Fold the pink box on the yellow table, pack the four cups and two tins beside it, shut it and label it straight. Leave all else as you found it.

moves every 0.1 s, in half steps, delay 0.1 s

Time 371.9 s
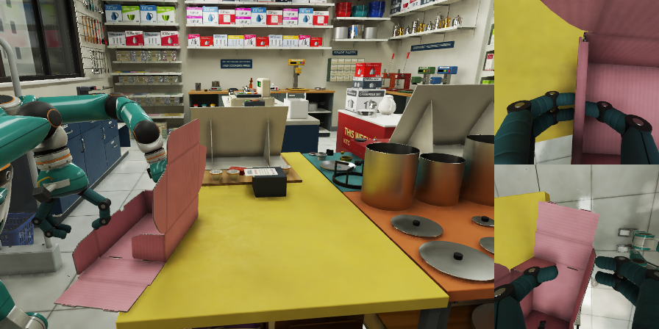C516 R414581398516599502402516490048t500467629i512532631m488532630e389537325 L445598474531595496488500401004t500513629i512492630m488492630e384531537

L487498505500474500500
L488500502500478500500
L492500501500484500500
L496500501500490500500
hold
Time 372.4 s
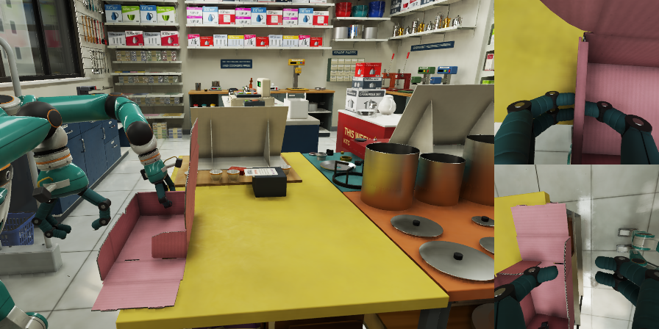C516 R414581398516599502402516490048t500467629i512532631m488532630e389537325 L441598475531595503510500401004t500513629i512492630m488492630e385531537

hold
R530512502 Lt500488492i500510494m500510494
R559520504499500503500 Lt500495497i500504498m500505498
R544516503 L500500500t500501500i500499500m500499500
R515504501 L500492500t500502500i500498500m500498500
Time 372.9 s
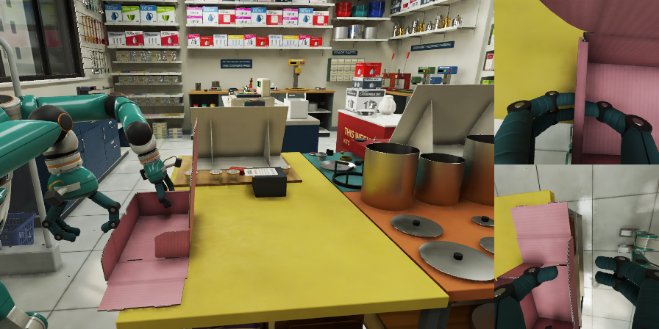C516 R420583398515599501402515490048t500467629i512532631m488532630e391539327 L441598476531595504512500401004t500513629i512492630m488492630e385531537

L496460499499500503500t500503500i500497500m500497500
L492428494499502504500t500504500i500496500m500496500
L488428472502502506500t500505501i500493500m500493500
L486448450506500506500t500502500m500495500
L485472429508498506500i500496500
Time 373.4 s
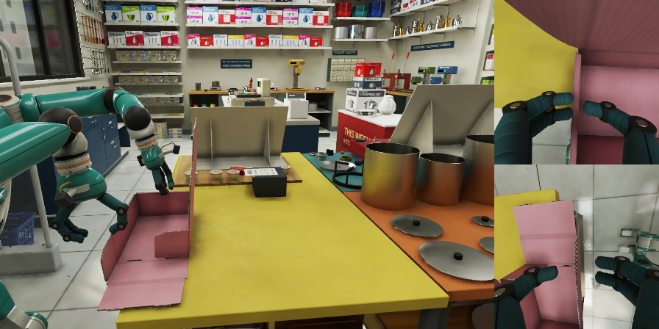C516 R422584398515599501402515490048t500467629i512532631m488532630e391539328 L439586473528596504511501401014t500518629i512487631m488486631e385525536

L482496421510496503500
L485530441509498501500e526504437
R500500500 L493560469
L498576488501500502500
L497578499
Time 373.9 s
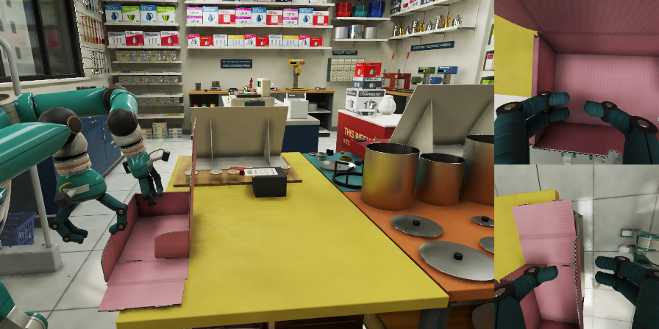C516 R422584398515599501402515490048t500467629i512532631m488532630e391539328 L436589457526596511512508401018t500519629i512483631m488483631e392525520

L500562500
L500544500
L500532500
L500526500
L498514501
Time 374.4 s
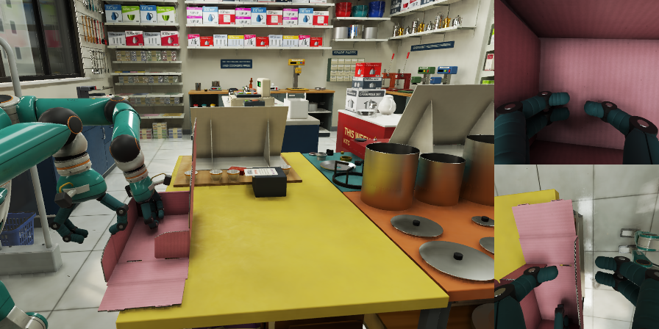C516 R422584398515599501402515490048t500467629i512532631m488532630e391539328 L435605457525596511512508401018t500519629i512483631m488483631e393534519

hold
Lm500499501
L498506501t500500501
L498508501m500499502
L498512501
L498518501t500500501
L498520501
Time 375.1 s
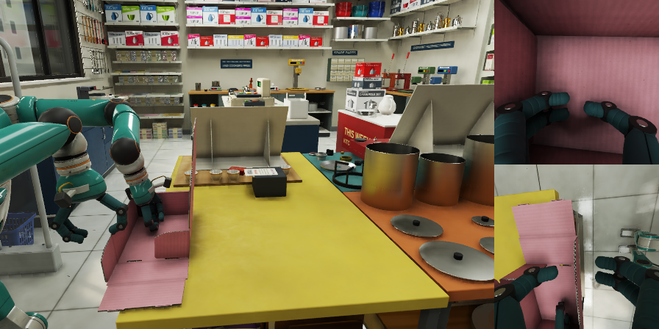C516 R422584398515599501402515490048t500467629i512532631m488532630e391539328 L435606457525596511512508401018t500518629i512483631m488483629e393535519

L499522503t500500502
L499524503m500500503
Lm500500504
Lt500500501i500501499m500500502
Lt500498500i500503499m500501501
Lm500502501
Lt500497500i500503499m500503501
R503504501
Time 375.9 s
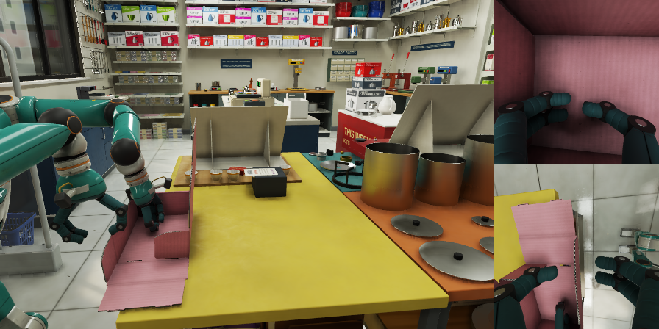C516 R422584398515599501402515490048t500467629i512532631m488532630e391539328 L436606457525596510512508401015t500515627i512485630m488482628e393535518

R507530502500498500500 L497522503
R513558500501496502500 L497522503
R519564500 L497522503t500501502
R526554501501498502500 L497524503t500502503i500499501m500499504
R539532503501498504500 Lt500503503
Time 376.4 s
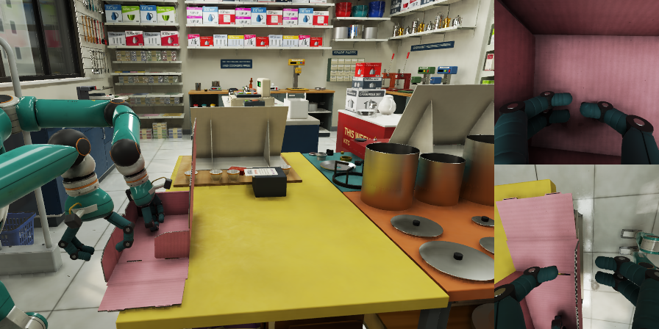C516 R425596398514599502402514488048t500467629i512532631m488532630e390544328 L436607457525596511512508401011t500513625i512486629m488484626e393535518

R553510505500500506500 Li500498501
R557500510499500509500 Lt500504503
R555500517499500509500 Lt500504504m500498504
R551502524498500511500 Li500499500
R546502533498500513500
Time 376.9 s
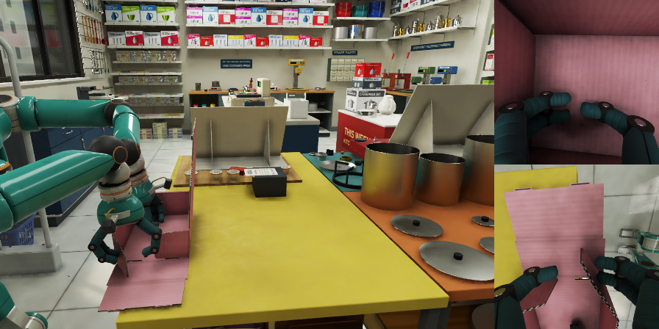C516 R438598401506600501401506487049t500467629i512532631m488534631e395547335 L436607457525596511512508401012t500513625i512485630m488485626e393535518

R537500544498500511500m500497500 Li500499500
R526500550498500507500 Lt500504504
R513500553499500504500
R500502553m500498500
R487502553
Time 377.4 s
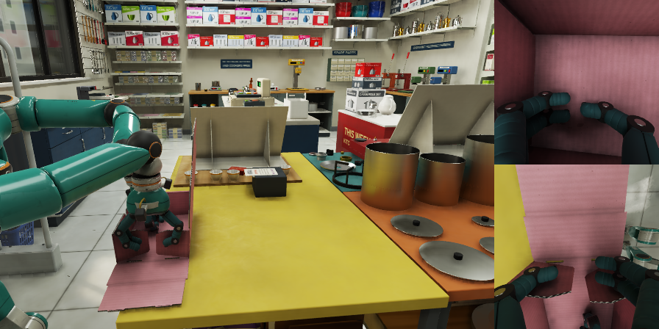C516 R445598413497600500401497487048t500467629i512532631m488532631e403547352 L436607457525596511512508401012t500513625i512484630m488485626e393535518

R478502550
R467502544
R465498532m500500499
R490476508
R518450485m500503500
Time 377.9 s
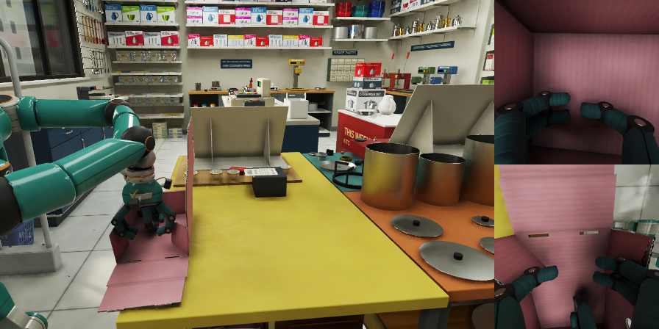C516 R437598424497600500401497487046t500467629i512532631m488529630e405548359 L436607457525596511512508401012t500513625i512484630m488485626e393535518

R533436469 Lt500503504i500501500
R530438459501500496500
R501454442502500482500
R471474423504500469500
R456486405505500460500 L496524501
